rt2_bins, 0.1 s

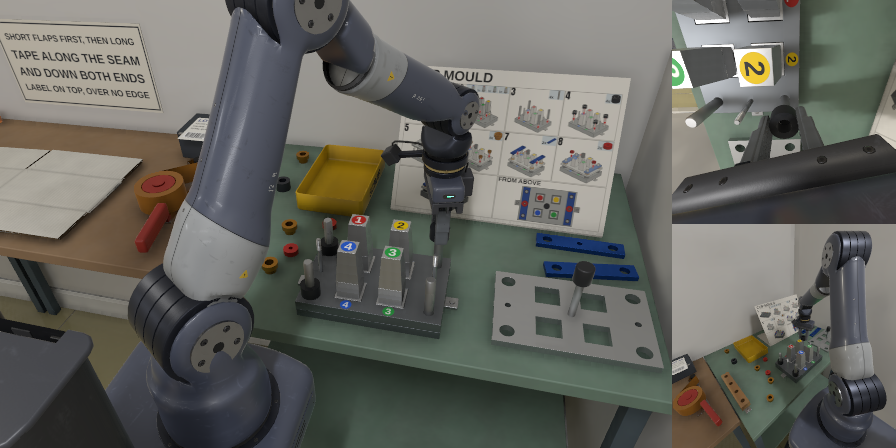R 430 -246 115, 0 0 -100, 97 26 -1, 32. Base. Camera -297 -297 681, 76 24 -61, 27 -96 -5

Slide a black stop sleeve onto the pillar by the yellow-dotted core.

0 128 128 127 128 128 128 255 128 128 128
